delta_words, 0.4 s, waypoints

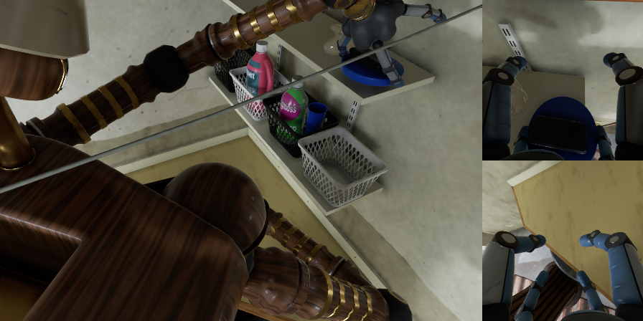R -59 1015 735, -42 81 41, 71 58 -40, 94, tips 0 -57 179, 57 0 179, 0 57 179, -56 0 179. L 376 354 815, 67 56 49, 74 -58 -35, 195, tips 0 109 178, 101 0 182, 3 -118 174, -117 3 174. Camera 1395, 2 69 72, 100 -2 0

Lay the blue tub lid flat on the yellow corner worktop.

R down 1 tipaway 0 open 1t500500500i500500500m500500500r500500500 L left 40 near 20 close 4t500500500i500500500m497504502r505498502
